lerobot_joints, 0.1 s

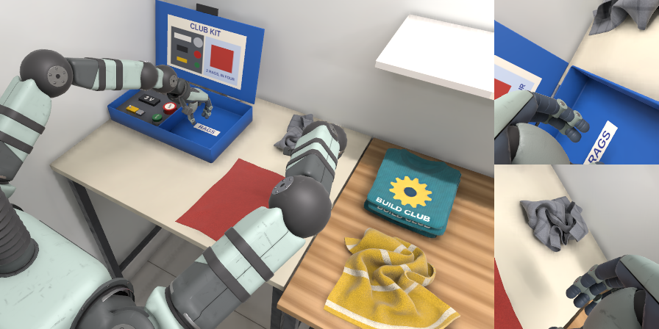R joints 119 24 40 66 30 -20 -51, 679 -213 109, -1 0 -100, 95 31 -1, 32, tips 13 17 105, 17 62 105, 3 62 106, -11 63 102. L joints 127 5 14 72 11 -18 -19, 678 172 109, 1 6 -100, -98 18 0, 31, tips 12 -18 104, 20 -61 106, 5 -62 106, -8 -34 55. Torso joints 638. Base. Camera -35 -469 853, 59 40 -70, 55 -84 -1
{"right_j1.pos": 118.9, "right_j2.pos": 24.2, "right_j3.pos": 40.4, "right_j4.pos": 65.6, "right_j5.pos": 29.9, "right_j6.pos": -20.0, "right_j7.pos": -51.2, "right_grip.pos": 40, "right_thumb_x.pos": 12.6, "right_thumb_y.pos": 17.1, "right_thumb_z.pos": 104.7, "right_index_x.pos": 17.2, "right_index_y.pos": 61.7, "right_index_z.pos": 104.9, "right_middle_x.pos": 3.5, "right_middle_y.pos": 62.1, "right_middle_z.pos": 105.7, "right_ring_x.pos": -10.7, "right_ring_y.pos": 62.5, "right_ring_z.pos": 102.1, "left_j1.pos": 127.1, "left_j2.pos": 5.1, "left_j3.pos": 13.7, "left_j4.pos": 72.0, "left_j5.pos": 10.8, "left_j6.pos": -17.8, "left_j7.pos": -19.0, "left_grip.pos": 39, "left_thumb_x.pos": 12.5, "left_thumb_y.pos": -17.6, "left_thumb_z.pos": 104.4, "left_index_x.pos": 19.8, "left_index_y.pos": -61.3, "left_index_z.pos": 105.5, "left_middle_x.pos": 5.4, "left_middle_y.pos": -61.5, "left_middle_z.pos": 105.7, "left_ring_x.pos": -8.3, "left_ring_y.pos": -34.0, "left_ring_z.pos": 55.3, "t1.pos": 638.2, "forward.pos": 0.0, "left.pos": 0.0, "turn_left.pos": 0.0}

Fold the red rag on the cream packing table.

{"right_j1.pos": 118.8, "right_j2.pos": 24.2, "right_j3.pos": 40.4, "right_j4.pos": 65.6, "right_j5.pos": 29.9, "right_j6.pos": -20.0, "right_j7.pos": -51.2, "right_grip.pos": 40, "right_thumb_x.pos": 12.8, "right_thumb_y.pos": 16.9, "right_thumb_z.pos": 104.1, "right_index_x.pos": 17.2, "right_index_y.pos": 61.7, "right_index_z.pos": 104.9, "right_middle_x.pos": 3.4, "right_middle_y.pos": 62.1, "right_middle_z.pos": 105.7, "right_ring_x.pos": -10.7, "right_ring_y.pos": 62.3, "right_ring_z.pos": 102.1, "left_j1.pos": 125.5, "left_j2.pos": 0.6, "left_j3.pos": 16.9, "left_j4.pos": 69.2, "left_j5.pos": 11.0, "left_j6.pos": -19.1, "left_j7.pos": -16.8, "left_grip.pos": 39, "left_thumb_x.pos": 12.6, "left_thumb_y.pos": -17.9, "left_thumb_z.pos": 104.4, "left_index_x.pos": 19.8, "left_index_y.pos": -61.2, "left_index_z.pos": 105.5, "left_middle_x.pos": 5.3, "left_middle_y.pos": -61.6, "left_middle_z.pos": 105.7, "left_ring_x.pos": -8.3, "left_ring_y.pos": -33.4, "left_ring_z.pos": 54.8, "t1.pos": 638.2, "forward.pos": 0.1, "left.pos": 0.0, "turn_left.pos": 0.0}
